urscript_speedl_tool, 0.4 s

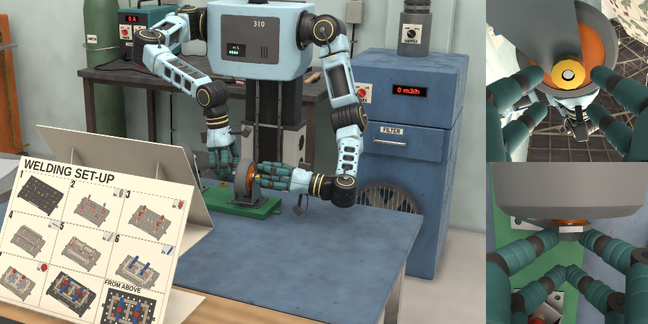R -41 589 1611, 16 98 -6, -33 0 -94, 13, tips 19 -13 130, 19 16 131, -19 4 130, -19 -6 130. L 58 572 1578, -94 -10 34, -31 -20 -93, 37, tips 19 26 131, 19 -26 131, -19 -26 131, -19 26 131. Base. Camera 1495, 0 33 95, 100 -1 0

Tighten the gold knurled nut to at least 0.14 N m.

speedl(in_tool([0.000, 0.000, 0.000, 0.00, 0.00, 0.00]), a=5) # right
rq_move(255) # right
set_thumb([0.000, 0.000, 0.000]) # right
set_index([0.000, 0.000, 0.000]) # right
set_middle([0.000, 0.000, 0.000]) # right
set_ring([0.000, 0.000, 0.000]) # right
speedl(in_tool([0.013, 0.035, -0.002, -0.20, 0.02, -2.06]), a=5) # left
rq_move(172) # left
set_thumb([0.000, 0.000, 0.000]) # left
set_index([0.000, 0.000, 0.000]) # left
set_middle([0.000, 0.000, 0.000]) # left
set_ring([0.000, 0.000, 0.000]) # left
set_base([0.000, 0.000, 0.000])
